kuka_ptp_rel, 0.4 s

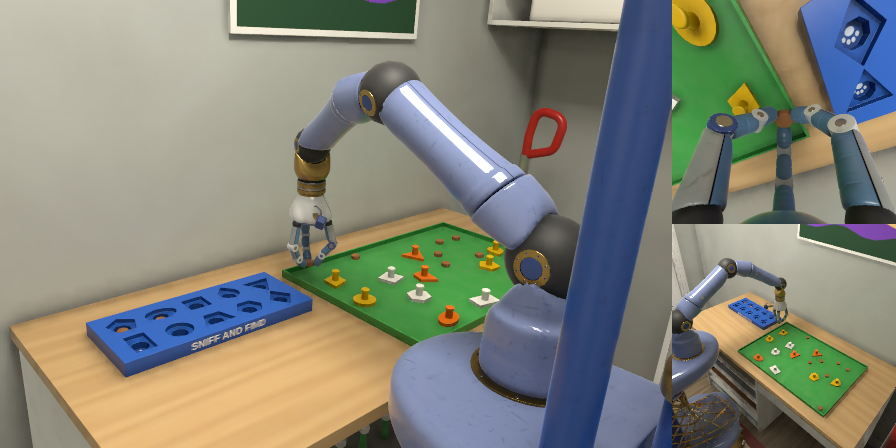R joints -3 53 -21 71 19 59 -52, 632 -94 70, 1 -1 -100, 85 53 0, 18, tips 0 -17 146, 15 9 146, -14 8 145. Torso joints 471. Base. Camera -250 684 553, 68 -66 -32, -68 -73 5

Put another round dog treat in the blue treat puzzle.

PTP_REL {A1 -10.24, A2 -1.96, A3 -1.21, A4 4.37, A5 1.24, A6 -1.91, A7 5.85}
GRIP(3.0)
